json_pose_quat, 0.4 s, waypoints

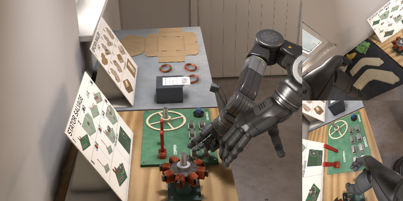R 614 -194 85, 81 18 -55, -25 -75 -61, 45, tips 14 17 124, 23 77 125, 6 77 125, -10 40 66, -21 39 59. L 527 283 360, -1 0 -100, -100 0 1, 96, tips 15 12 123, 21 -106 124, 4 -106 125, -13 -107 122, -28 -104 102. Base. Camera 723 1145 939, 1 -89 -45, -100 1 -5
{"right": {"position": [0.614, -0.194, 0.085], "rotation": [0.234, -0.841, 0.264, -0.411], "gripper": 0.045, "thumb": [0.014, 0.017, 0.124], "index": [0.023, 0.077, 0.125], "middle": [0.006, 0.077, 0.125], "ring": [-0.010, 0.040, 0.066], "little": [-0.021, 0.039, 0.059]}, "left": {"position": [0.527, 0.283, 0.360], "rotation": [0.002, 0.707, -0.707, -0.002], "gripper": 0.096, "thumb": [0.015, 0.012, 0.123], "index": [0.021, -0.106, 0.124], "middle": [0.004, -0.106, 0.125], "ring": [-0.013, -0.107, 0.122], "little": [-0.028, -0.104, 0.102]}, "base": [0.000, 0.000, 0.000]}

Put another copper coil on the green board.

{"right": {"position": [0.567, -0.144, 0.086], "rotation": [0.393, -0.660, 0.420, -0.484], "gripper": 0.044, "thumb": [0.015, 0.017, 0.124], "index": [0.023, 0.076, 0.125]}}
